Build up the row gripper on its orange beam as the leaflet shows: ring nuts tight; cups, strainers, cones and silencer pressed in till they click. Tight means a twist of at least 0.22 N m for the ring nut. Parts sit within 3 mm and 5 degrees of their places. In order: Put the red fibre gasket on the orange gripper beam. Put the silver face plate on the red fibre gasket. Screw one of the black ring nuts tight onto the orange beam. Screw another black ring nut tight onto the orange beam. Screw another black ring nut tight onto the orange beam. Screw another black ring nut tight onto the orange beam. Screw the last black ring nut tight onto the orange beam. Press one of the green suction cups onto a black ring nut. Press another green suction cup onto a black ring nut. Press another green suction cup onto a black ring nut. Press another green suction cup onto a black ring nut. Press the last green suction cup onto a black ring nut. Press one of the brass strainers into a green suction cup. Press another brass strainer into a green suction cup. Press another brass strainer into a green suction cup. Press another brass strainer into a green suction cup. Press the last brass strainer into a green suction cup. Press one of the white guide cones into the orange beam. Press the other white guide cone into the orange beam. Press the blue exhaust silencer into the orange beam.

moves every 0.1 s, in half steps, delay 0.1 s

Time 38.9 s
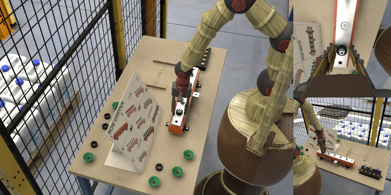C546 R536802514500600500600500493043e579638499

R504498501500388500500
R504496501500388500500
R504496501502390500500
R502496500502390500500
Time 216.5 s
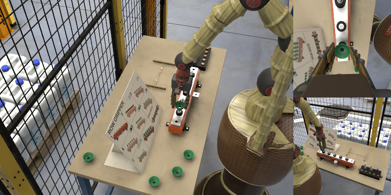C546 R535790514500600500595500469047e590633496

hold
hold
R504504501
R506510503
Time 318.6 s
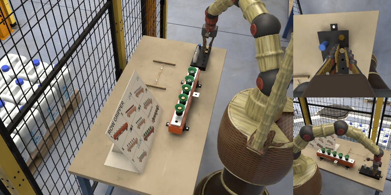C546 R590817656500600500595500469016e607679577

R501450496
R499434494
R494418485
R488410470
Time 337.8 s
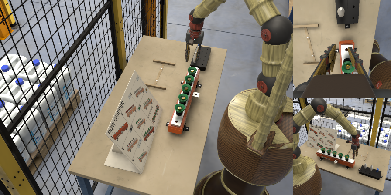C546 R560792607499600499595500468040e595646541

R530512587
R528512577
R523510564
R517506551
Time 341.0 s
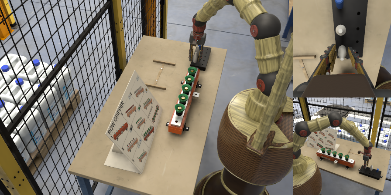C546 R570815635500600500595500468040e595669566

hold
hold
hold
hold
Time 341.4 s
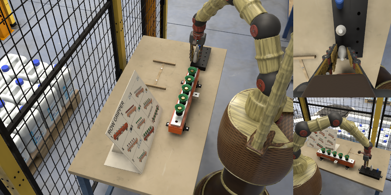C546 R570815635500600500595500468027e595669566

hold
hold
hold
hold
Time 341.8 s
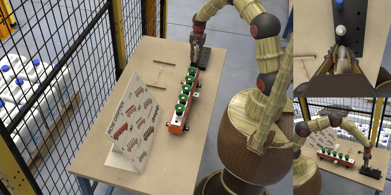C546 R570815635500600500595500468024e595669566

hold
R501484496
R501472496
R500462498
R500460498
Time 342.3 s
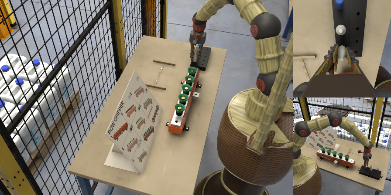C546 R570813635500600500595500468024e596668565

R501454496
R499444494
R498428486
R494418473
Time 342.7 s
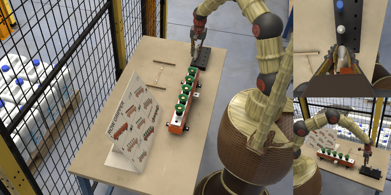C546 R570804635500600500595500468024e597662562

R488418456
R484428439
R478442424
R474454412
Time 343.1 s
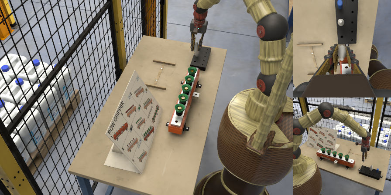C546 R568790628500600500595500468024e598650551

R470462397
R468468382
R465472374
R462476369
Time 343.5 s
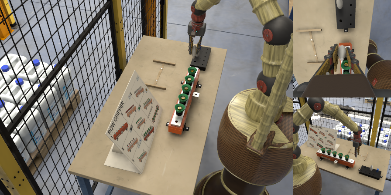C546 R561780606500600501595500468024e598640536

R462476367
R462476367
R462478367
R462478367
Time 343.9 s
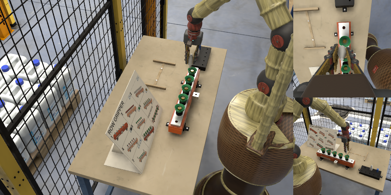C546 R553775579501600501595500468024e599632518

R462478367
R462476367
R464476368
R464476370
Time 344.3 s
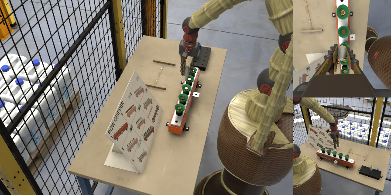C546 R545771552501600502595499468024e602627503

R464480370495500503500
R464486370
R467500376
R467518386
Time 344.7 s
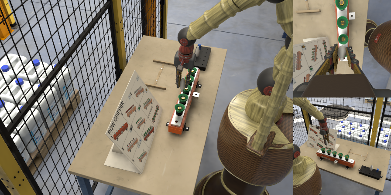C546 R537767524500600502595500468024e606625493

R473538405
R478552424
R485558447
R493556467
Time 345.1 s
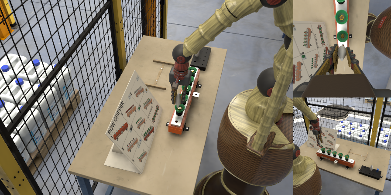C546 R531774504501600501595500468024e600627489

R498544484
R501530494
R502514498
hold
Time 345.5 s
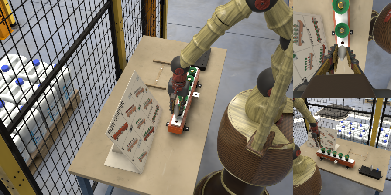C546 R530784500500600500595500468024e592631489

hold
hold
hold
hold
R504498503
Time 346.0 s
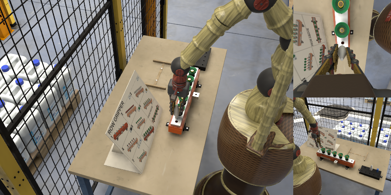C546 R530785499500600500595500468024e592631489

R503498505
hold
hold
hold
R506512501
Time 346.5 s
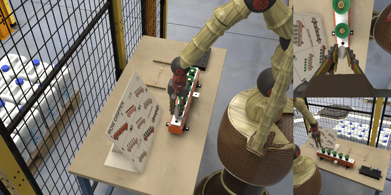C546 R530785500500600500595500468024e591631490

R508528501
R508538503
R506536503
R506532501
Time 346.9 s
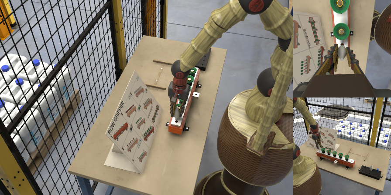C546 R531791500500600500595500468024e588633490

R504528501
R502526500
R502528500
R504522501
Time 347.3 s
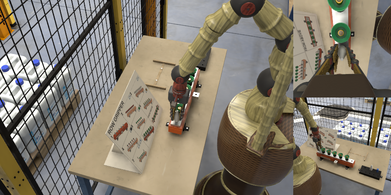C546 R531797500500600500595500468024e582637491

R504516501
R504520501
R502526500
R502528500
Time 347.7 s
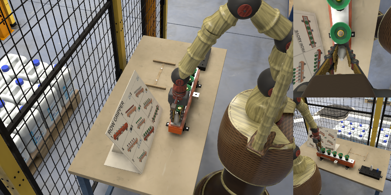C546 R531800500500600500595500468024e580639492

hold
hold
hold
R504516503
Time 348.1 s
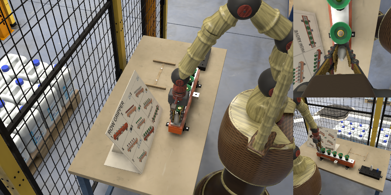C546 R531801500500600500595500468024e579639492

R504506503
R504498503
R504490501
hold
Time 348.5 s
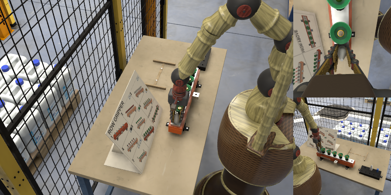C546 R531801500500600500595500468023e580639492

hold
R504490503500500500518
hold
hold
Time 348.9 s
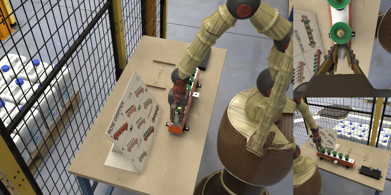C546 R531801500500600500595500468024e580639492

hold
hold
R502496498
hold
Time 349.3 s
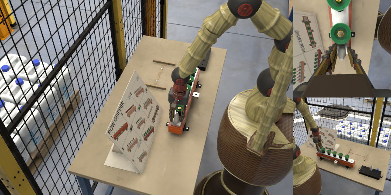C546 R531800501500600500595500468038e581638492

hold
R504496501
R504480501
R504460503
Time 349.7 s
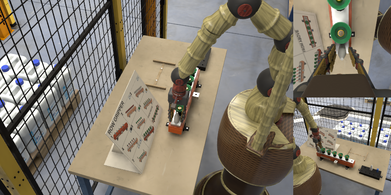C546 R531800500500600500595500468042e581638492

R503434505
R507420509
R512420532
R520436555
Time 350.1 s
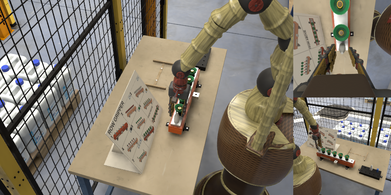C546 R531788501500600500595500468042e590632490

R525462578
R527484593
R530498599
R532504601
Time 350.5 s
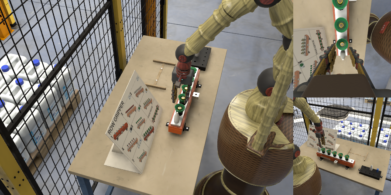C546 R536779516499600499595500468042e598628494

R534508602
R534508602
R535508608
R538510616
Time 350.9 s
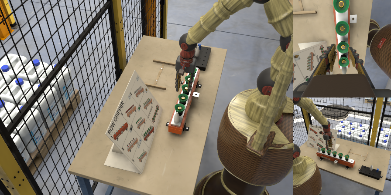C546 R542781537500600498595500468042e598630502

R539512625504500499500
R540512629
R540510631
R542510631
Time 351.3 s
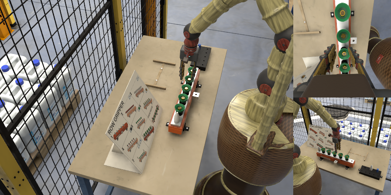C546 R549783562500600499595500468042e596633514

R542512631
R542512629
R542512629
R540510629
